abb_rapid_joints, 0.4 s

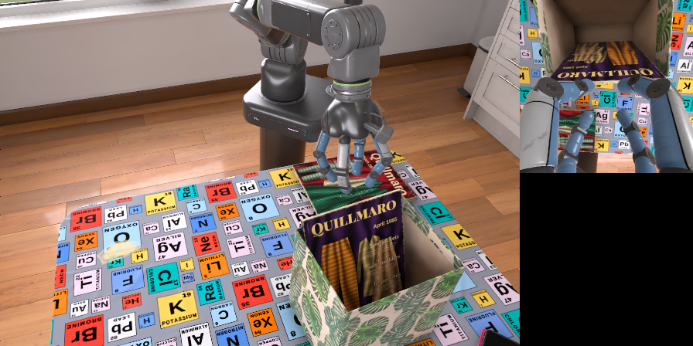R joints -3 51 74 56 128 -84 -36, 538 385 306, 18 20 -96, 8 -98 -19, 48, tips 0 -32 146, 31 -1 146, 0 32 147, -37 0 147. Camera 1099 506 817, -65 -35 -67, -48 88 0
MoveAbsJ [-3.3,51.0,73.9,56.0,128.2,-84.3,-36.4], vmax, fine, tool0;
g_MoveTo 48.1;
Set_thumb [0.0,-32.1,146.4];
Set_index [31.4,-0.9,146.3];
Set_middle [-0.2,32.0,146.7];
Set_ring [-36.6,-0.1,146.6];

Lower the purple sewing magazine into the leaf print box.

MoveAbsJ [2.4,45.3,78.0,59.1,131.9,-88.2,-36.6], vmax, fine, tool0;
g_MoveTo 49.6;
Set_thumb [0.0,-32.4,146.3];
Set_index [33.1,0.0,146.2];
Set_middle [-0.1,32.6,146.9];
Set_ring [-33.4,-0.1,146.3];
